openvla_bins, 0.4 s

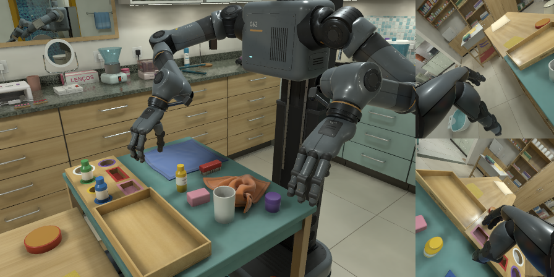R -177 42 968, 1 92 38, -62 30 -72, 65, tips 17 6 124, 27 87 125, 6 87 125, -13 40 66. L 215 89 651, 1 92 39, 71 -29 64, 96, tips 17 13 122, 29 -106 123, 6 -107 125, -18 -107 121. Base. Camera 544, -2 -92 -39

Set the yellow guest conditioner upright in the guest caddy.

190 132 123 128 128 128 170 128 128 128 128 128 128 128 128 128 128 128 128 128 128 128 128 128 128 255 128 128 128 128 128 128 128 128 128 128 128 128 128 128 128
